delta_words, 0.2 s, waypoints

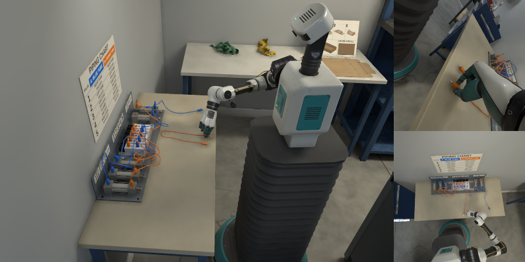R 68 988 1240, -24 97 3, -14 0 -99, 0, tips 15 36 124, 16 58 126, 7 44 64, -10 41 57, -21 40 52. Base. Camera 1864, 1 61 79, 100 -2 0

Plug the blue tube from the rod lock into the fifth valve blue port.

R left 7 up 2 away 36 ccw 10t502514496i502484494m500500499r499501499l500500499 B500500500
